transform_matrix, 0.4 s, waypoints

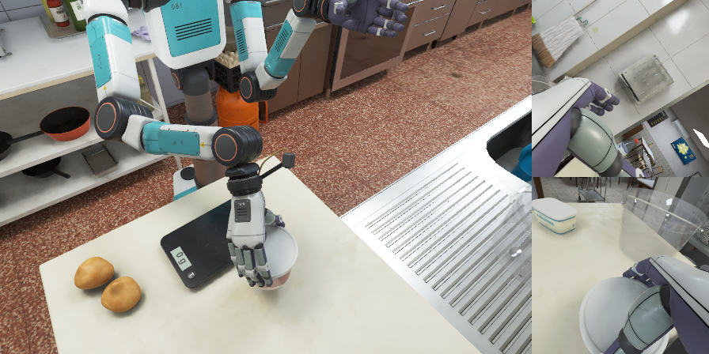R 713 -176 123, 28 30 -91, 66 -75 -4, 93, tips 16 -17 119, 22 108 117, 3 109 121, -13 111 116, -28 103 97. L 559 151 457, 75 -64 17, -64 -76 -1, 93, tips 15 10 122, 21 -103 119, 4 -105 123, -13 -106 119, -28 -102 98. Camera 960 -368 672, -56 39 -73, 57 82 0
right matrix: 0.700 0.655 0.284 0.713 0.584 -0.754 0.300 -0.176 0.411 -0.044 -0.911 0.123; gripper: 0.093; thumb: 0.016 -0.017 0.119; index: 0.022 0.108 0.117; middle: 0.003 0.109 0.121; ring: -0.013 0.111 0.116; little: -0.028 0.103 0.097
left matrix: -0.136 -0.644 0.752 0.559 0.107 -0.765 -0.636 0.151 0.985 -0.006 0.173 0.457; gripper: 0.093; thumb: 0.015 0.010 0.122; index: 0.021 -0.103 0.119; middle: 0.004 -0.105 0.123; ring: -0.013 -0.106 0.119; little: -0.028 -0.102 0.098

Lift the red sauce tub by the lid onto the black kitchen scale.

right matrix: 0.713 0.637 0.294 0.629 0.571 -0.770 0.285 -0.192 0.408 -0.036 -0.912 0.126; thumb: 0.014 0.006 0.123; index: 0.019 0.095 0.121; middle: 0.005 0.098 0.123; ring: -0.012 0.107 0.118
left matrix: -0.137 -0.644 0.753 0.559 0.107 -0.765 -0.635 0.151 0.985 -0.006 0.173 0.457
